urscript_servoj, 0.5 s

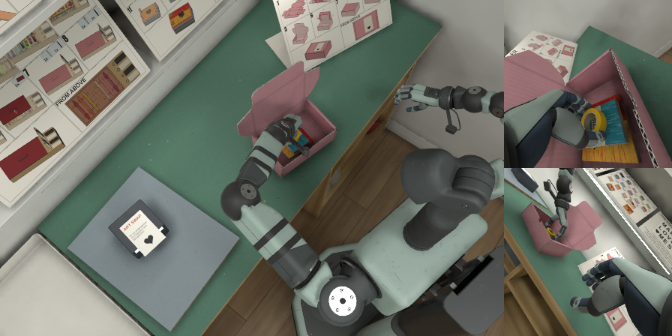R joints 99 126 82 136 33 -11 -101, 351 -367 924, 39 18 -90, 82 39 43, 32, tips 13 17 104, 17 61 105, 4 62 105, -10 62 102. L joints 105 9 62 86 28 -6 -70, 520 -82 845, 0 -2 -100, -44 90 -2, 44, tips 12 -15 104, 17 -75 107, 4 -67 106, -11 -68 102. Torso joints 662. Base. Camera 57 402 2119, 33 -23 -92, -64 -77 -4
servoj([1.7354, 2.2039, 1.4342, 2.3705, 0.5755, -0.1948, -1.7634]) # right
rq_move(154) # right
set_thumb([0.013, 0.017, 0.104]) # right
set_index([0.017, 0.061, 0.105]) # right
set_middle([0.004, 0.062, 0.105]) # right
set_ring([-0.010, 0.062, 0.102]) # right
servoj([1.8301, 0.1653, 1.0775, 1.4978, 0.4882, -0.0976, -1.2234]) # left
rq_move(117) # left
set_thumb([0.012, -0.015, 0.104]) # left
set_index([0.017, -0.075, 0.107]) # left
set_middle([0.004, -0.067, 0.106]) # left
set_ring([-0.011, -0.068, 0.102]) # left
set_torso([0.662])
set_base([0.000, 0.000, 0.0000])

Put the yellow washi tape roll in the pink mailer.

servoj([1.7355, 2.2033, 1.4330, 2.3688, 0.5749, -0.1953, -1.7640]) # right
servoj([1.8238, 0.1654, 1.0732, 1.4956, 0.4807, -0.0916, -1.2275]) # left
rq_move(101) # left
set_thumb([0.012, -0.013, 0.104]) # left
set_index([0.017, -0.078, 0.107]) # left
set_middle([0.004, -0.069, 0.106]) # left
set_ring([-0.011, -0.070, 0.102]) # left
set_base([0.000, 0.000, -0.0004])
